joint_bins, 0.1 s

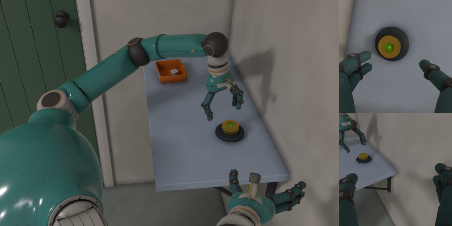R joints 33 75 55 121 -76 67 -100, 497 -328 190, 75 61 -25, 65 -75 12, 126, tips 0 -75 146, 12 74 147, -12 74 147. L joints 142 49 -70 76 -82 102 -114, 608 57 100, 17 -4 -98, -98 -10 -17, 81, tips 0 50 145, 12 -48 147, -12 -49 147. Torso joints 226. Base. Camera 86 -786 809, 30 75 -59, 93 -37 0

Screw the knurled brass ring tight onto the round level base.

128 128 128 128 128 128 128 255 128 128 128 128 128 128 128 128 128 129 139 132 149 126 123 139 172 128 128 128 128 128 128 128 128 128 128 128 128 128
